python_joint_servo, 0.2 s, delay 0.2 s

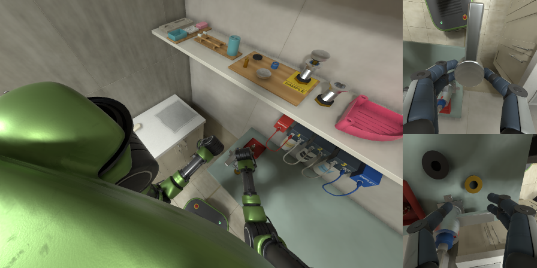R joints -31 6 84 -28 -68 -126, 496 -22 96, -7 2 -100, -95 31 7, 64, tips 0 -41 146, 12 40 146, -12 40 147. L joints -16 -12 120 -38 -104 -100, 380 194 190, -2 -6 -100, 26 96 -6, 41, tips 0 30 145, 12 -29 146, -12 -27 146. Torso joints 825. Base. Camera 91 37 976, 45 28 -85, 52 -85 0
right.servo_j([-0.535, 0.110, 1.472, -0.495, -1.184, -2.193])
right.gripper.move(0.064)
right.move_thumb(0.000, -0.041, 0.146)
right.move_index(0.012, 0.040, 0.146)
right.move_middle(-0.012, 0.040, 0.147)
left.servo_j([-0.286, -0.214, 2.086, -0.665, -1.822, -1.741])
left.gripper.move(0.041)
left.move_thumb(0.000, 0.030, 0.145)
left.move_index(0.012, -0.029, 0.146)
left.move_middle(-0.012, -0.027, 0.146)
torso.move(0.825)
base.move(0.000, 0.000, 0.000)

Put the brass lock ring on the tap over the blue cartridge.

right.servo_j([-0.510, 0.035, 1.484, -0.391, -1.014, -2.433])
right.move_thumb(0.000, -0.040, 0.145)
right.move_middle(-0.012, 0.041, 0.147)
left.servo_j([-0.285, -0.212, 2.084, -0.665, -1.823, -1.742])
left.gripper.move(0.026)
left.move_thumb(0.000, 0.004, 0.136)
left.move_index(0.012, -0.006, 0.138)
left.move_middle(-0.012, -0.008, 0.141)
